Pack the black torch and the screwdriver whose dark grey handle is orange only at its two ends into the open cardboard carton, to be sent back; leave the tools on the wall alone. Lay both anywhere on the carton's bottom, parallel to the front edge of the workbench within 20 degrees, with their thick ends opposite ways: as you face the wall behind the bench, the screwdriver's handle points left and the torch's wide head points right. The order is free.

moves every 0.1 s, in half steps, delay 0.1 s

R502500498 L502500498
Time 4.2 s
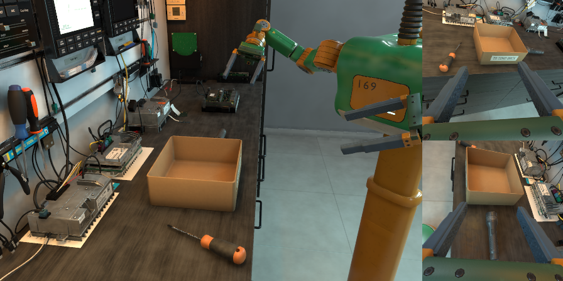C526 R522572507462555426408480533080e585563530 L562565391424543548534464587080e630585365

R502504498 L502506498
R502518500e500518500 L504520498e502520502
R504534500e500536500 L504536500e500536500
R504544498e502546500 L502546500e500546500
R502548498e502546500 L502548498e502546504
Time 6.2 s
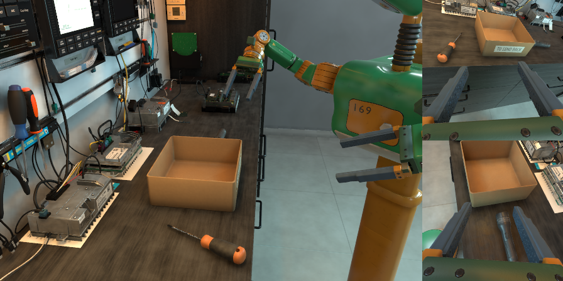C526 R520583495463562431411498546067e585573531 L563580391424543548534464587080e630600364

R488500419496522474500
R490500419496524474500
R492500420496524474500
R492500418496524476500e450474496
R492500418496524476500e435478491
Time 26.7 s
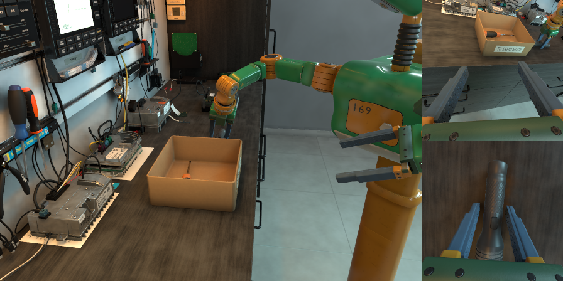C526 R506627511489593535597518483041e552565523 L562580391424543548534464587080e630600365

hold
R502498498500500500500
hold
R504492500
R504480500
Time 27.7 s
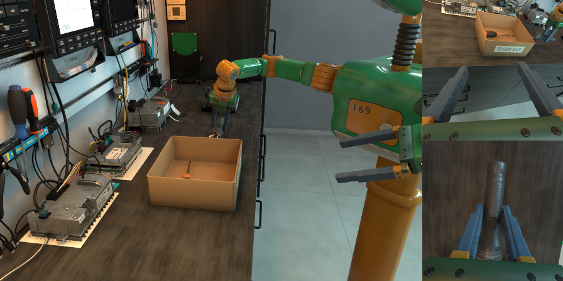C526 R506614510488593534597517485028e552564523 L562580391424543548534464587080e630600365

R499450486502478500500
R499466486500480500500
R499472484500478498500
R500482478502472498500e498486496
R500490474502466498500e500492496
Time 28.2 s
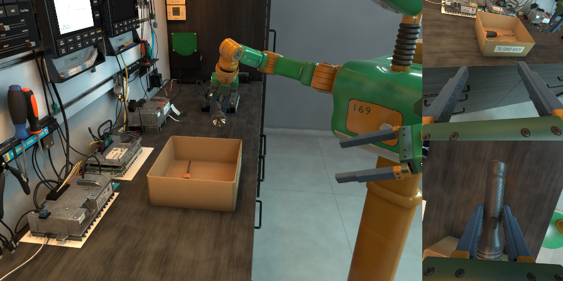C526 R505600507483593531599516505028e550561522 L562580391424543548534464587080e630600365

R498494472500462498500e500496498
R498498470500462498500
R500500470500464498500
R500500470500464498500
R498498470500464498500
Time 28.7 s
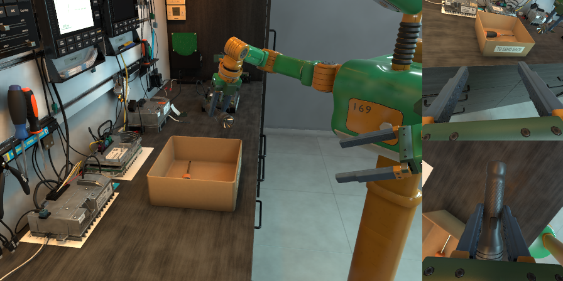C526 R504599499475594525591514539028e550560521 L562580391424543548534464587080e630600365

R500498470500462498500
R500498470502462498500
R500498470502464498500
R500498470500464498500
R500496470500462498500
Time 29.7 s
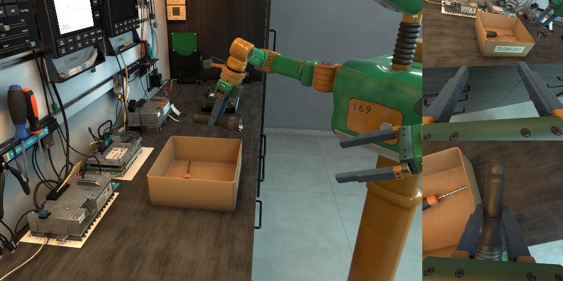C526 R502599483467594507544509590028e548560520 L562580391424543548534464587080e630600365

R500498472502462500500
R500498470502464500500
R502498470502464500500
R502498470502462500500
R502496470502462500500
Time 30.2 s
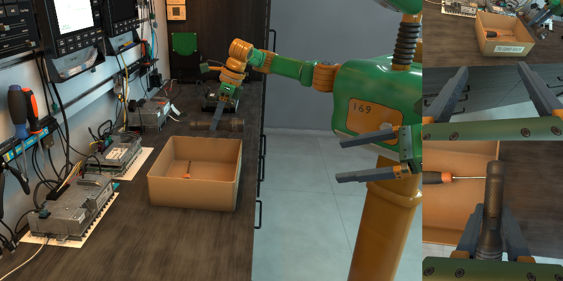C526 R502600475467595497509506599028e546560518 L562580391424543548534464587080e630600365

R502498470502464500500e489506491
R502498472502464502500e489508491
R502498470502462502500e489504491
R504498470502464500500e489502491
R504498472502464500500e489502489
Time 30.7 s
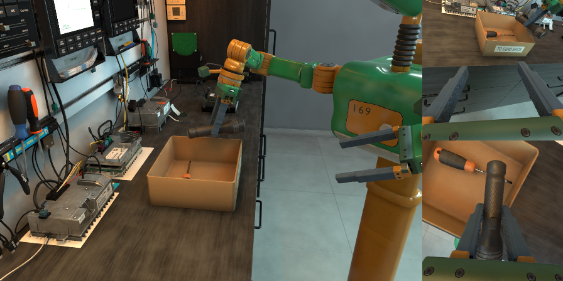C526 R501599466470595488473504596028e543561515 L562580391424543548534464587080e630600364

R502498472502462502500e487504489
R502498470502462502500
R502498470502464502500
R504498472502464502500
R504498472502464502500
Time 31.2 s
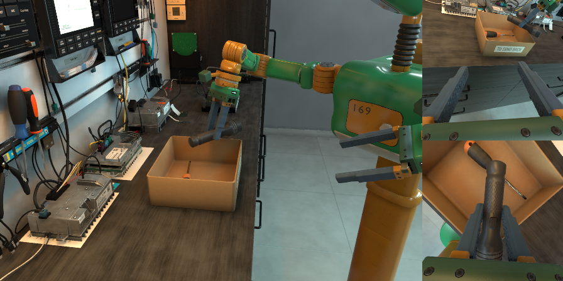C526 R501600458475595480441502581028e540562512 L562580391424543548534464587080e630600364

R504498472500464502500
R504498472500462502500
R502496472502462502500
R502496472502464502500
R504498472500464502500
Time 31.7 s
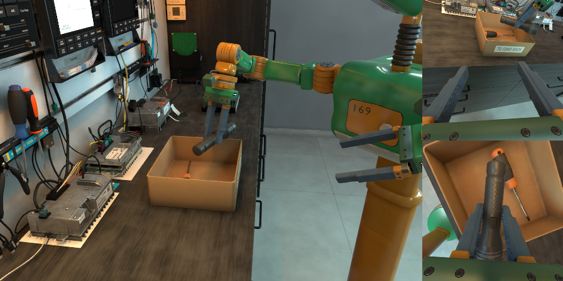C526 R501600451481595474418500558028e536562507 L562580391424543548534464587080e630600364

R504498472500464502500
R504498476500464504500
R504498480500466504500
R503498486500474502500
R503498492500482500500
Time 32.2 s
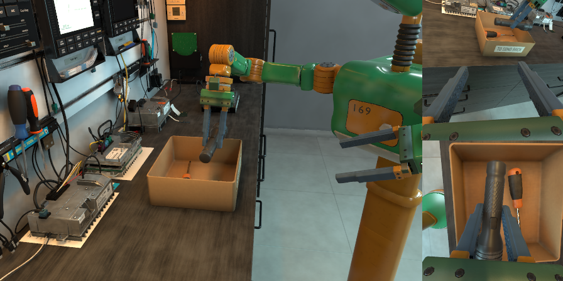C526 R501599443490595469403497523028e533563501 L562580391424543548534464587080e630600364

hold
hold
hold
R504498500502500502500
R504500500
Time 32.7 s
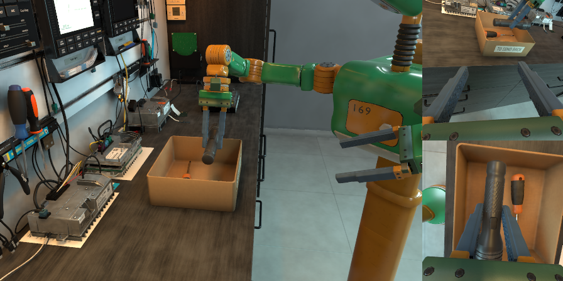C526 R501599442492594468401497515028e533563500 L562580391424543548534464587080e630600364

R504512500
R502526500
R502540502
R502550502
R504558502
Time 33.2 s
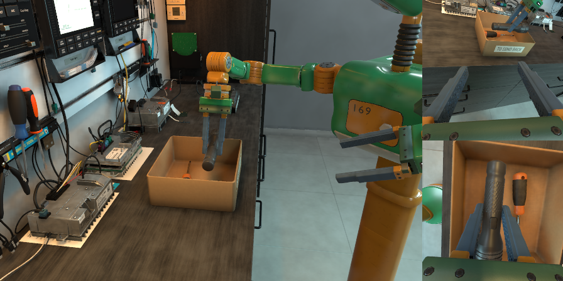C526 R501605442492595469401497515028e533565501 L562580391424543548534464587080e630600364

R504560502
R504554502
R504546502
R502538502
R502528500
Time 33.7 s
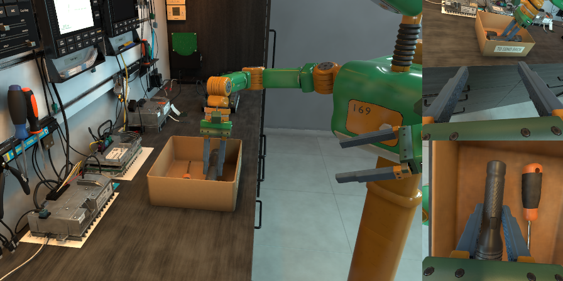C526 R501621442492595469401497516028e535569503 L562580391424543548534464587080e630600364

R504518500
R504510502
hold
R502504502500500500516
hold
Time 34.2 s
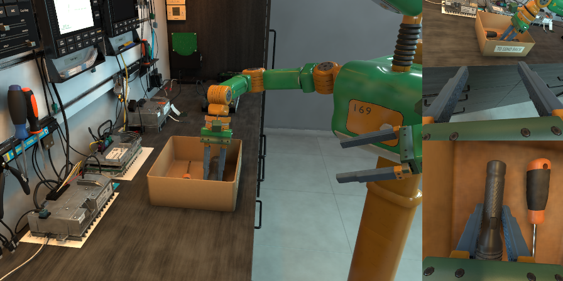C526 R501626442491594468401496516028e535571504 L563580390424543548534464587080e630600364

hold
R502500500
hold
hold
hold
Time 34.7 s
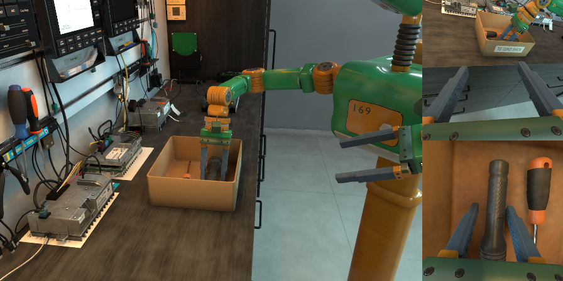C526 R501626442492595468401497516044e535571503 L562580391424543548534464587080e630600364

hold
hold
hold
R502486500500500500504
R504468500500500500508
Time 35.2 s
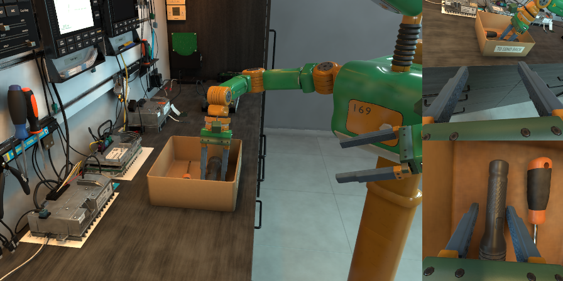C526 R501626442492595468401497516044e535571503 L562580391424543548534464587080e630600364

R504446500
R504426500
R508416503502500504500
R517412507504502506512
R529410512507502510500
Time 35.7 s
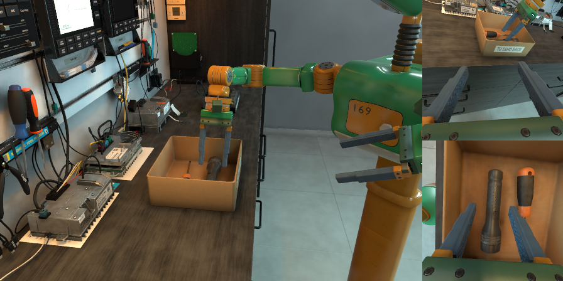C526 R502610442490595469401495516052e534567503 L562580391424543548534464587080e630600364

R541410517507502513512
R546416521507504515500
R544430521509504515504
R533454515509502511500e500474496
R521476508504500506500
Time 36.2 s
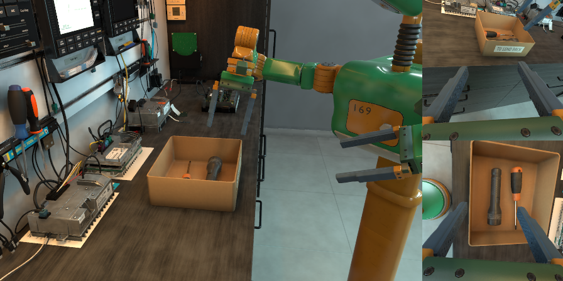C526 R512587447477594476403481518080e534559503 L563580391424543548535464587080e630600364

R510490505502500502500
hold
hold
R504500500
hold
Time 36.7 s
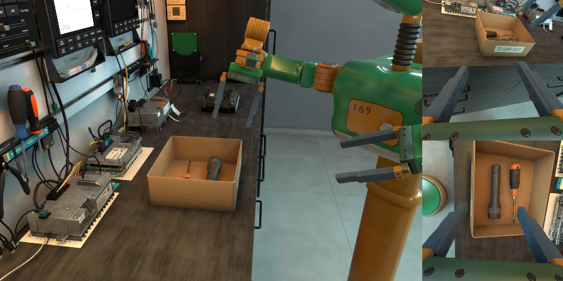C526 R514584448474594478404477518080e535557503 L562580391424543548534464587080e630600365

hold
hold
hold
hold
hold
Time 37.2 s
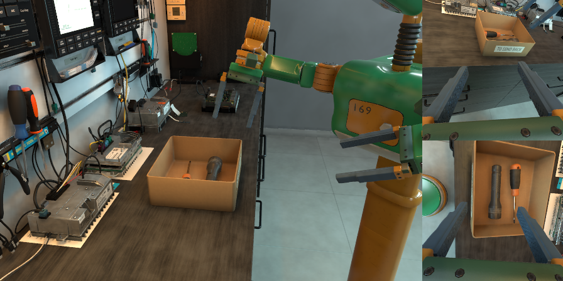C526 R514584448474594478404477517080e535557503 L562580391424543548534464587080e630600365

hold
hold
hold
hold
hold
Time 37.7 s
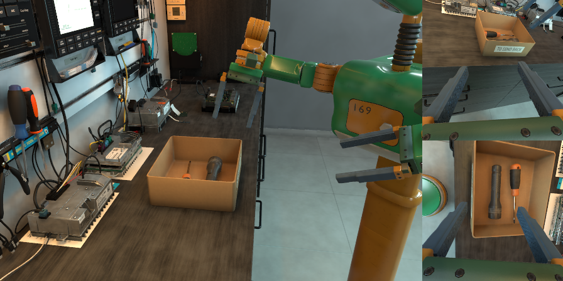C526 R514584448474594478404477517080e535557503 L562580391424543548534464587080e630600365

done
